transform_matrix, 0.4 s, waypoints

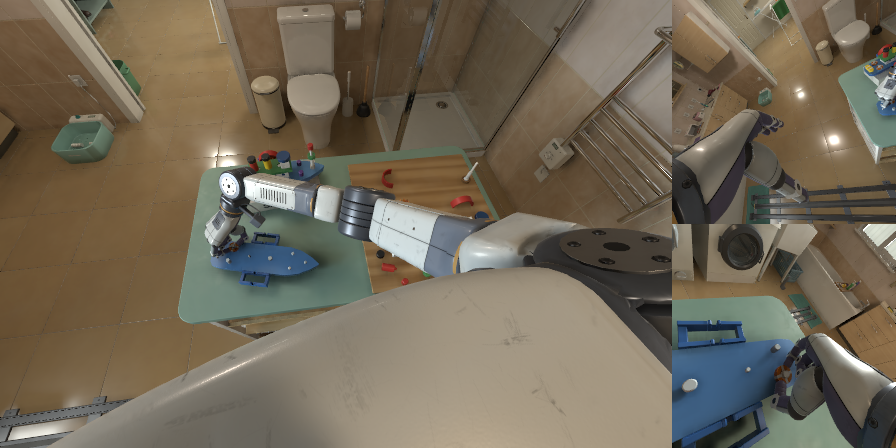R 512 123 30, -2 -2 -100, -28 96 -2, 13, tips 18 27 107, 18 65 108, 6 45 62, -10 42 56, -22 42 51. L 338 506 532, 0 0 -100, -100 0 0, 96, tips 15 12 123, 21 -106 124, 4 -106 125, -13 -107 122, -28 -104 102. Base. Head -23 60. Camera 111 -26 707, 46 -19 -87, -39 -92 0
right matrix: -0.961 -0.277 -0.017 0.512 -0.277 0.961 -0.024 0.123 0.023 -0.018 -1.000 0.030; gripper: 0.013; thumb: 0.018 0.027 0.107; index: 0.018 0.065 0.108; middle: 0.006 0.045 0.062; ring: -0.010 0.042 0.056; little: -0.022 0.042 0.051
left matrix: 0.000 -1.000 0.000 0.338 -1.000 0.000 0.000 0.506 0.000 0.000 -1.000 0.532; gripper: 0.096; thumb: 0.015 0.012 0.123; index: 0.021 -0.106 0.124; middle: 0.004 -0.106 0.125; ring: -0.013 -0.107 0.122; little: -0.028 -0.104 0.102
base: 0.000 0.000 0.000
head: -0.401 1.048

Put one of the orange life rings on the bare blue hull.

right matrix: -0.961 -0.277 -0.018 0.512 -0.277 0.961 -0.024 0.123 0.024 -0.018 -1.000 0.030; gripper: 0.020; thumb: 0.018 0.020 0.108; index: 0.018 0.071 0.108; middle: 0.006 0.045 0.064; ring: -0.010 0.041 0.056; little: -0.021 0.042 0.051
head: -0.399 1.048
